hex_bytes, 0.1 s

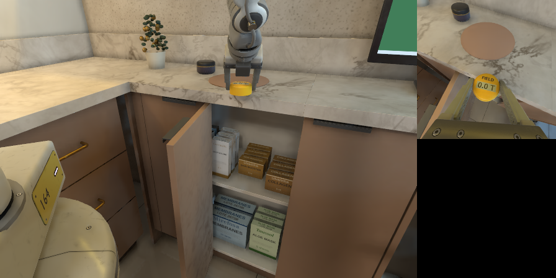R 85 171 636, 7 74 67, 99 0 -11, 57. Camera 1086, -1 46 89, 100 2 0

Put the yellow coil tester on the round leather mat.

8E67F88BE80080080057D
